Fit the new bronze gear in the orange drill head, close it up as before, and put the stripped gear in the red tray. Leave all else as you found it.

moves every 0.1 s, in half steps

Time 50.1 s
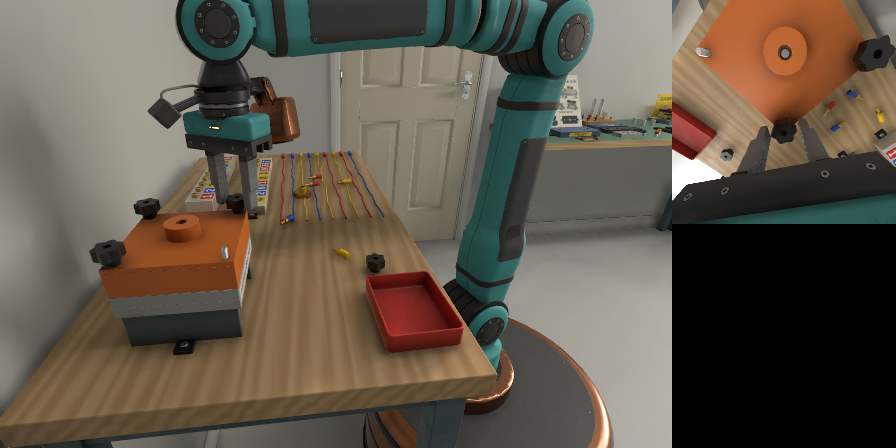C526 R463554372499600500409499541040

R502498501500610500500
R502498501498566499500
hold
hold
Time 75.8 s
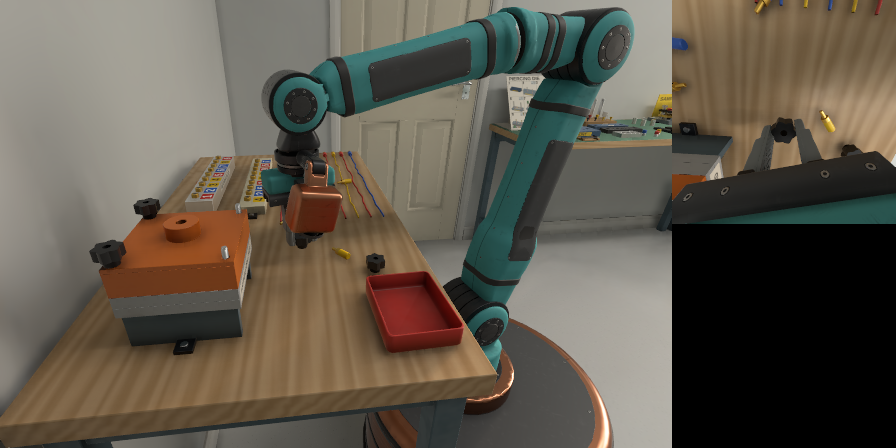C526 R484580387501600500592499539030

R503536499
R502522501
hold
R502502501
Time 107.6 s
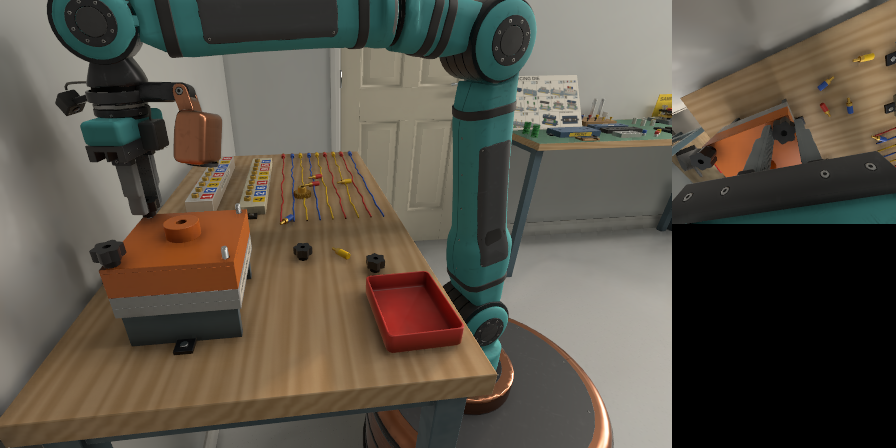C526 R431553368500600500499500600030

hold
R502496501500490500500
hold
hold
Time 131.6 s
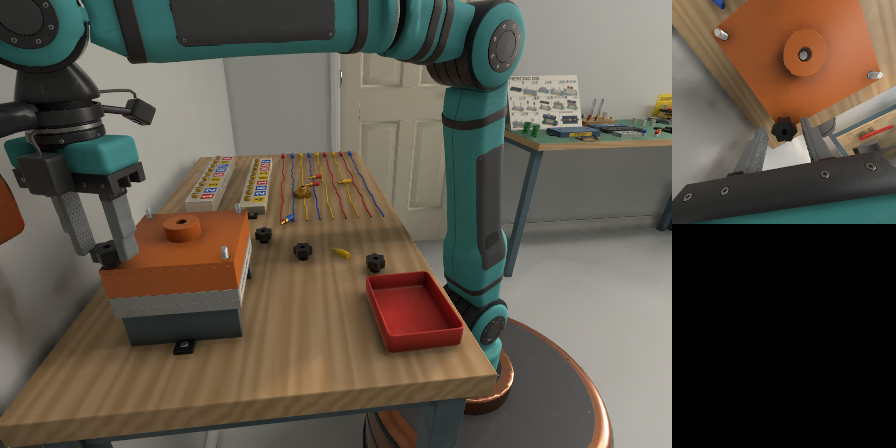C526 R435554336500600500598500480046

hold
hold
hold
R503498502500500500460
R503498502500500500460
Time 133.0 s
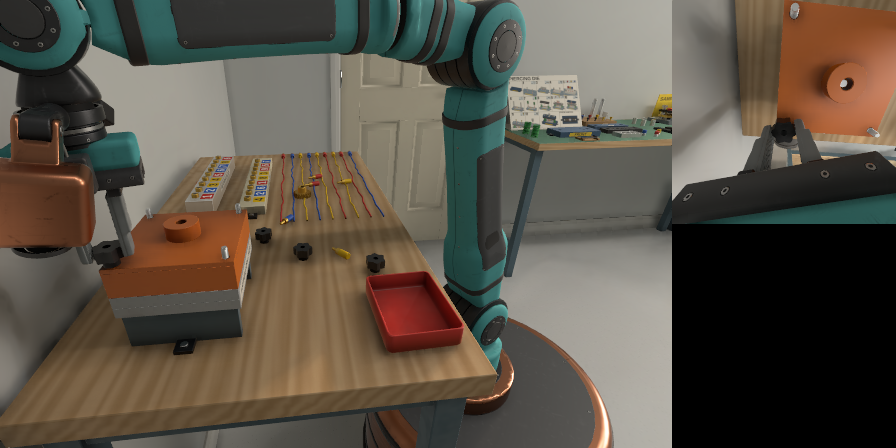C526 R435554336500600500586500551030

R501496503499344502500
R501496503499344502500
R501496503499344502500
R501496503499352502500
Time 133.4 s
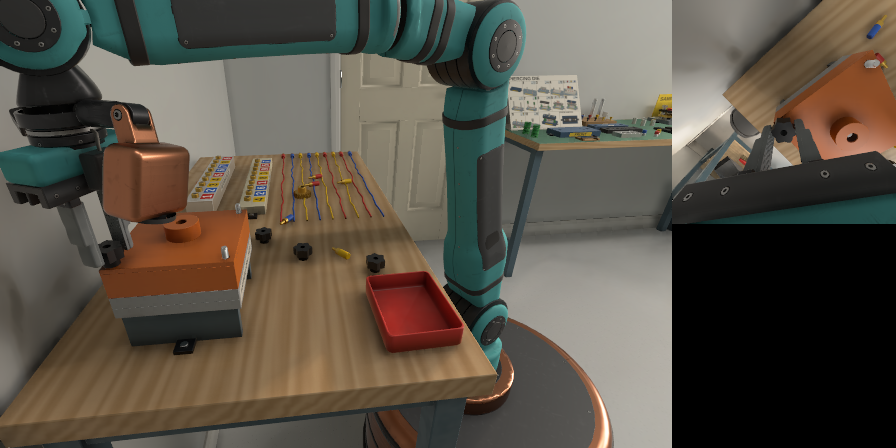C526 R435554336500600500522500598030

R501496503499388502500
hold
hold
hold
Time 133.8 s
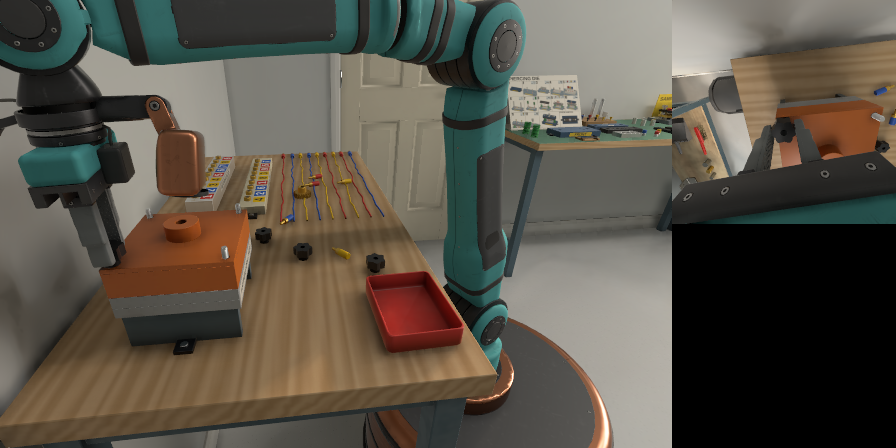C526 R435554336500600500475500597030

hold
hold
R502496501500500500500
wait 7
R502498501500508500511
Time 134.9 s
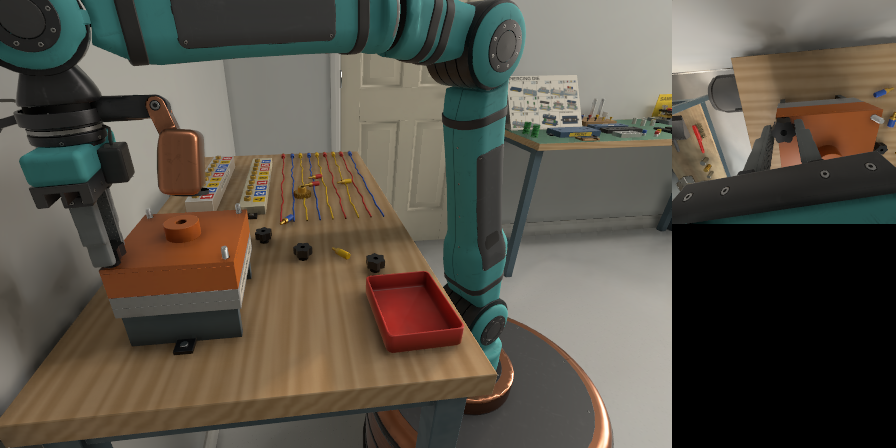C526 R435554336500600500474500596029

R502498501499546502500
R501498503499592502500
R501496503499630502500
R501496503500648500500
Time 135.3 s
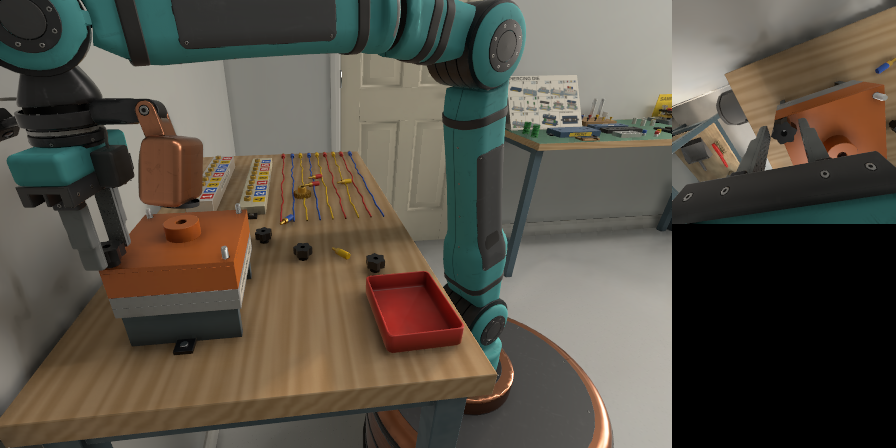C526 R435554336500600500508500600040

R502496501500656500500
R503498502500658500500
R503498502500660500500
R503498502499660502500
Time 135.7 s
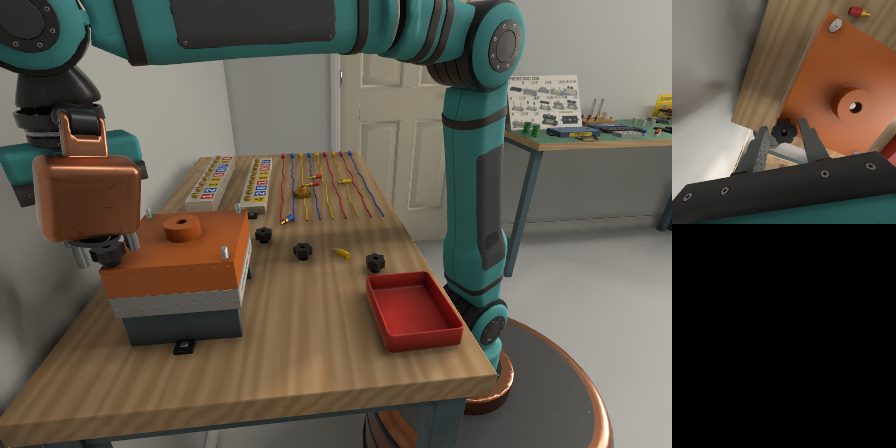C526 R435554336500600500579500562040

R502498501499660502500
R502498501499652502500
R503496502499612502500
R503496502500566500500
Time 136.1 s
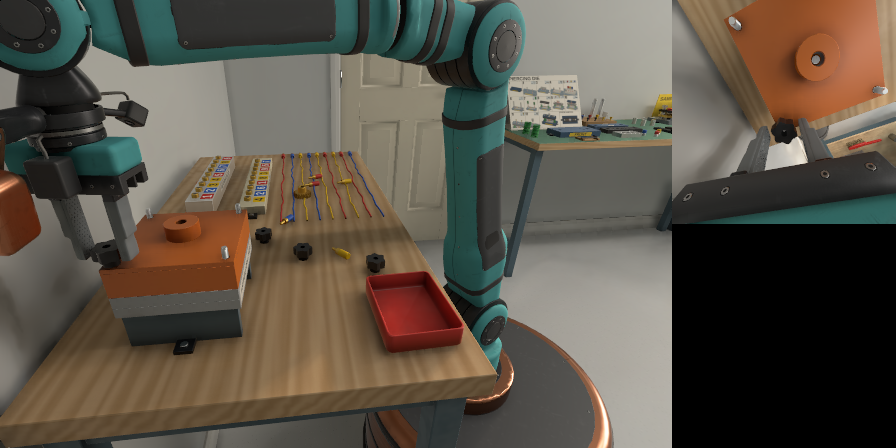C526 R435554336500600500600500495040

hold
R503496502500510500500
R502498501
hold
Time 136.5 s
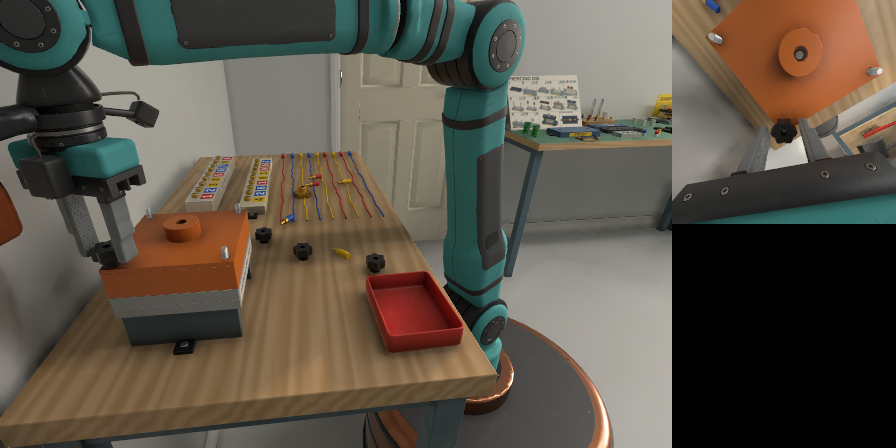C526 R435554336500600500597500475040

hold
R502498501500452500460
R503496502500406500500
R503496502500366500500
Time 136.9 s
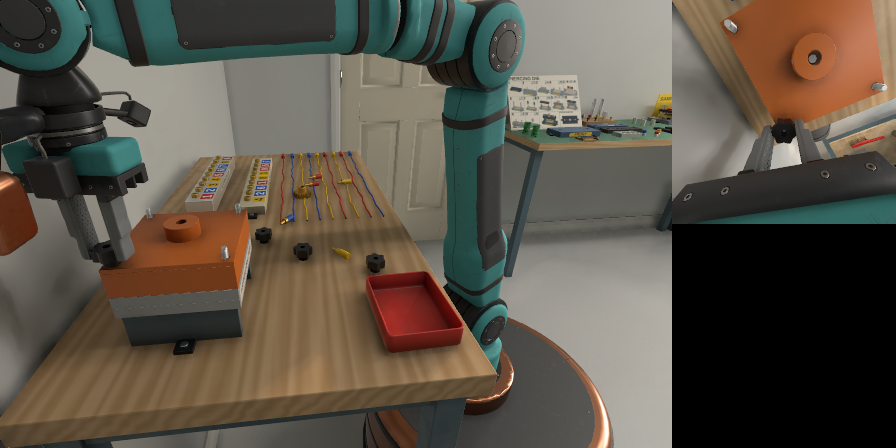C526 R435554336500600500600500500029

R503496502500348500500
R503496502500342500500
R503496502500340500500
R503496502500340500500
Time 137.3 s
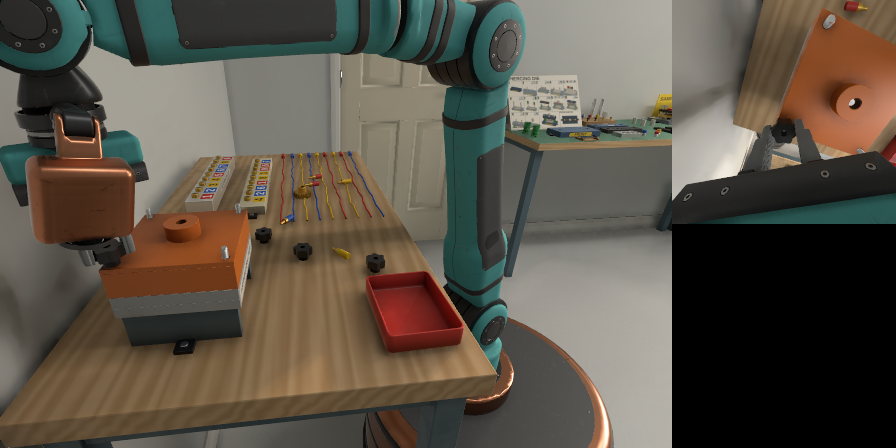C526 R435554336500600500568500573029

R502496501500342500500
R502496501500342500500
R502496501500348500500
R502496501500386500500
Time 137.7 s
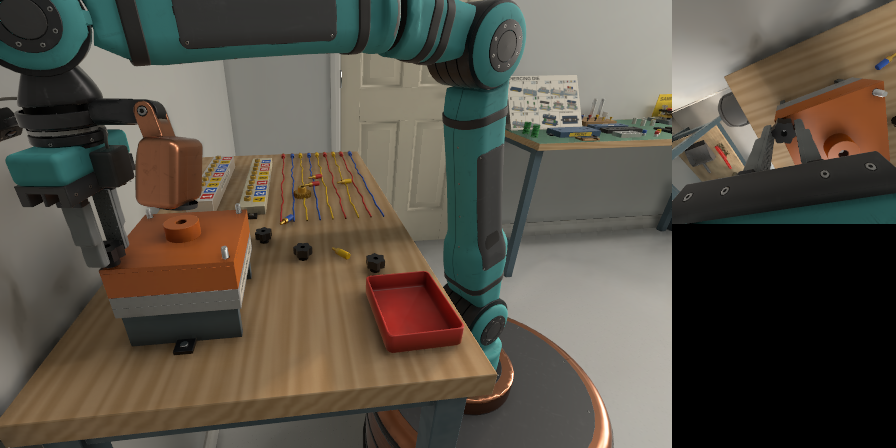C526 R435554336500600500493500600029

hold
hold
R502496501500490500500
hold
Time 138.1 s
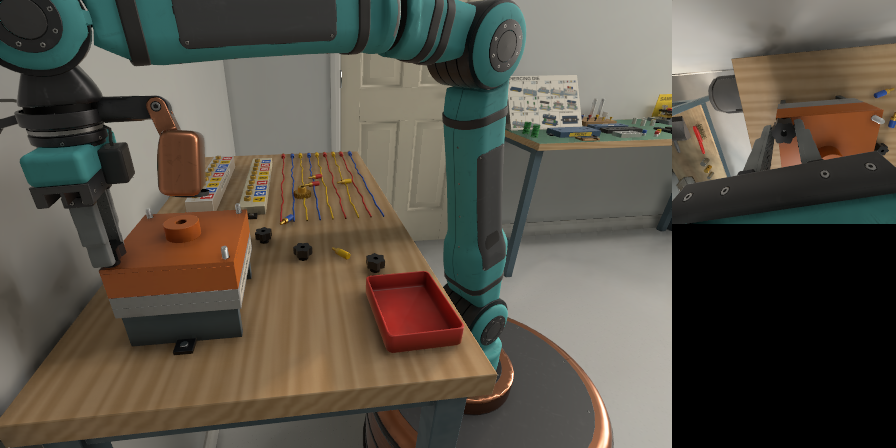C526 R435554336500600500473500596029

hold
hold
R502496501500548500511
R502496501500594500500
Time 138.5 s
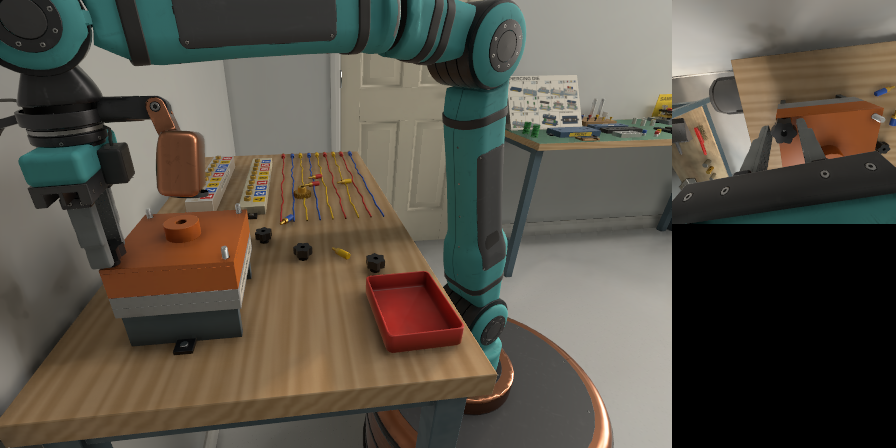C526 R435554336500600500482500598040

R503496502500636500500
R503498502500652500500
R503498502500656500500
R503498502500658500500
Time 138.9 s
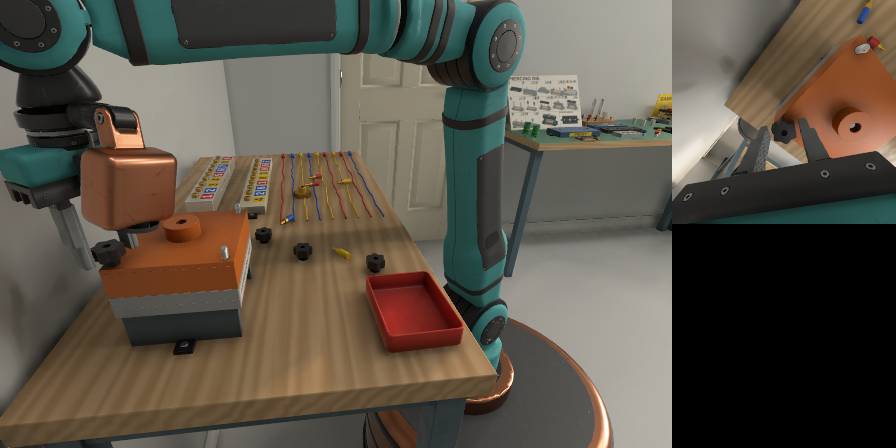C526 R435554336500600500556500583040

R501498503499658502500
R502496504499660502500
R502496504499660502500
R503496502497652501500
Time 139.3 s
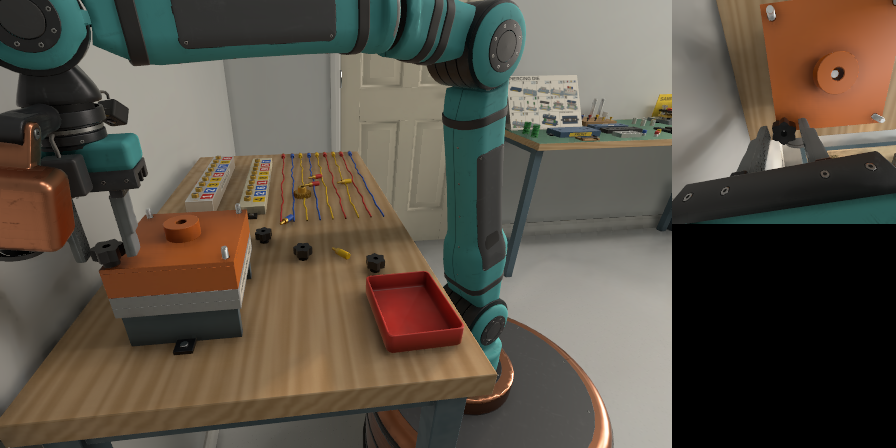C526 R435554336500600500599500514040

R502496501497612501500
R502498501500568500500
hold
R502498501500510500500
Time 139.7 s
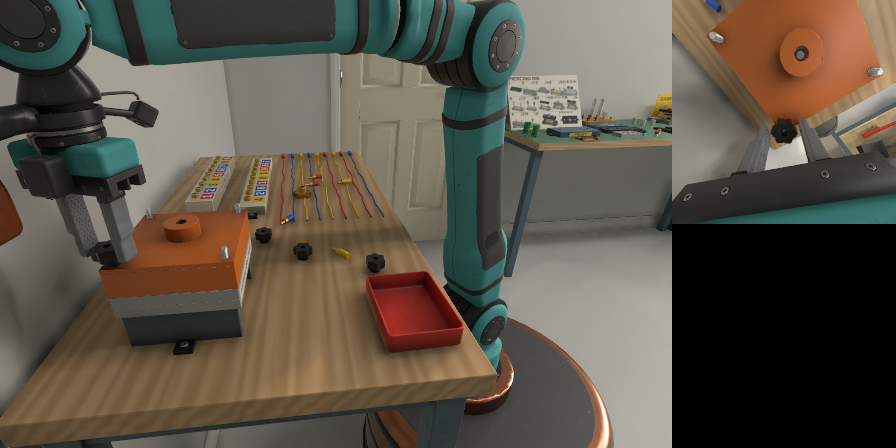C526 R435554336500600500597500475040

hold
R503496502
R503496502500492500460
R503496502500452500500
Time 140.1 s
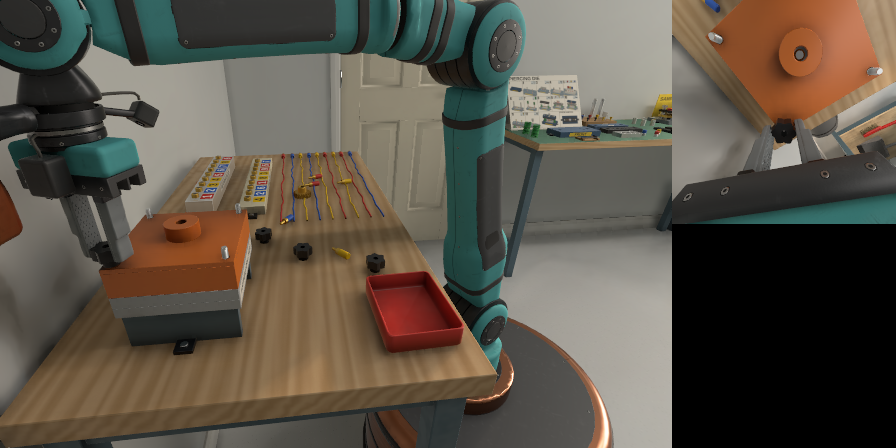C526 R435554336500600500597500476030

R503496502500408500500
R503496502500370500500
R503496502500350500500
R503496502500344500500
